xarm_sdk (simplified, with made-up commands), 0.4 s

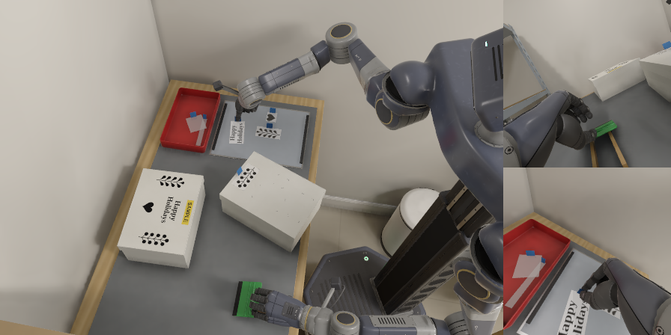R 432 -540 103, 26 7 -96, -38 -91 -17, 0, tips 15 41 124, 16 52 126, 7 44 65, -10 41 58, -22 41 53. L 484 75 82, 40 -45 -80, -77 32 -56, 20, tips 15 -29 125, 21 -64 125, 4 -64 125, -12 -65 122, -27 -67 110. Base. Camera 587 380 1209, -12 -53 -84, -98 21 1
right.set_servo_cartesian([431.8, -539.8, 103.4, -170.0, -11.9, -24.5])
right.set_gripper_position(0)
right.move_thumb(14.9, 41.0, 124.4)
right.move_index(16.5, 52.1, 125.8)
right.move_middle(6.5, 44.1, 64.9)
right.move_ring(-9.8, 41.0, 58.2)
right.move_little(-21.7, 40.8, 52.6)
left.set_servo_cartesian([483.7, 74.8, 81.9, -145.0, -12.9, -121.3])
left.set_gripper_position(177)
left.move_thumb(15.2, -29.1, 124.7)
left.move_index(20.9, -64.1, 125.2)
left.move_middle(4.5, -64.1, 125.1)
left.move_ring(-12.3, -64.8, 121.9)
left.move_little(-27.0, -66.7, 109.5)
base.move(0.0, 0.0, 0.0)

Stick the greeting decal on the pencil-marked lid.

right.set_servo_cartesian([421.0, -490.9, 163.3, -170.0, -11.8, -7.9])
right.move_thumb(15.2, 48.7, 122.1)
right.move_index(17.6, 44.0, 123.0)
right.move_middle(6.5, 44.1, 64.1)
right.move_ring(-9.8, 41.5, 57.8)
right.move_little(-21.4, 40.8, 52.5)
left.set_servo_cartesian([483.5, 75.0, 82.0, -145.0, -12.9, -121.3])
left.set_gripper_position(173)
left.move_thumb(15.5, -29.5, 123.8)
left.move_index(20.9, -64.2, 125.2)
left.move_middle(4.4, -64.5, 125.0)
left.move_ring(-12.4, -64.7, 121.9)
left.move_little(-27.1, -66.5, 109.5)
base.move(-0.1, -0.2, 0.0)
